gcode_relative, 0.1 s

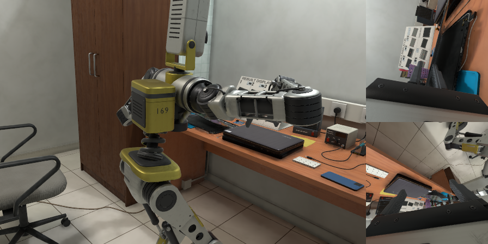R 326 -167 977, 17 55 -82, -96 30 0, 110. L 440 499 840, 96 -25 -10, -10 0 -99, 24. Base. Camera -523 -1016 1320, 48 83 -29, 87 -49 4

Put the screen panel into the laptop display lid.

T2 G91 G1 X1.3 Y0.6 Z-0.3 A0.0 B0.0 C0.0 S24.3
